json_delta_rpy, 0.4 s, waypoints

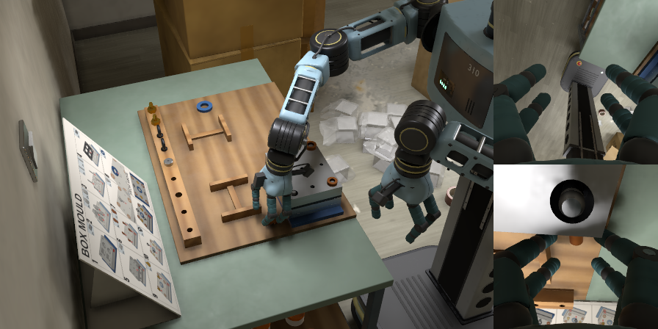R 588 17 57, 20 1 -98, -7 100 -1, 37, tips 19 -27 131, 19 26 132, -19 26 131, -19 -27 131. L 420 279 247, -1 0 -100, 39 -92 0, 61, tips 19 39 131, 19 -39 131, -19 -38 131, -19 38 131. Base. Camera 875 857 1037, -20 -70 -68, -95 31 -4

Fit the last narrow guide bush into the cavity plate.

{"right": {"position": {"x": -0.8, "y": 0.0, "z": -22.3}, "rotation": {"roll": 0.5, "pitch": -1.2, "yaw": 0.0}, "thumb": {"thumb_x": 0.0, "thumb_y": -0.1, "thumb_z": 0.0}, "index": {"index_x": 0.0, "index_y": 0.2, "index_z": 0.0}, "middle": {"middle_x": 0.0, "middle_y": 0.6, "middle_z": -0.1}, "ring": {"ring_x": 0.0, "ring_y": -0.1, "ring_z": -0.1}}, "left": {"position": {"x": 0.1, "y": 0.0, "z": 0.0}, "ring": {"ring_x": 0.0, "ring_y": 0.1, "ring_z": 0.0}}, "base": {"forward": 0.1, "left": -0.1, "turn_left": 0.0}}
